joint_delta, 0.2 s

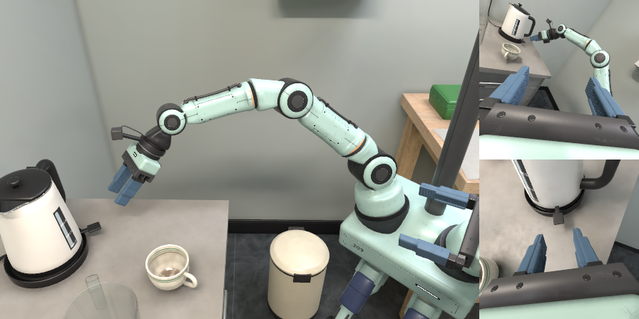R joints 29 23 5 59 0 39 158, 526 -518 112, 68 -15 -72, -22 -97 -1, 45. L joints -26 -15 -24 118 65 69 92, 270 66 272, 19 -98 -7, -90 -20 38, 94. Torso joints 266. Camera 812 201 729, -56 -58 -58, -72 69 0

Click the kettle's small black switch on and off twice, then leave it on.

R496501496497496501507500 L500500500500500501500500
